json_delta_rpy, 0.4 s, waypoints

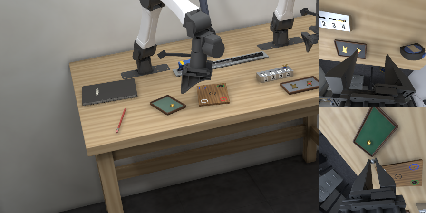R 413 -227 64, 10 -22 -97, -92 34 -17, 15. L 398 293 109, 2 -2 -100, 7 100 -2, 75. Camera 2049 -587 915, -87 14 -48, 22 97 -12

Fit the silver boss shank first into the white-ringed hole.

{"right": {"position": {"x": 14.0, "y": 43.1, "z": -1.4}, "rotation": {"roll": 8.7, "pitch": -0.6, "yaw": -7.0}, "grip": 0.15}, "left": {"position": {"x": 0.0, "y": -0.1, "z": 0.0}}}
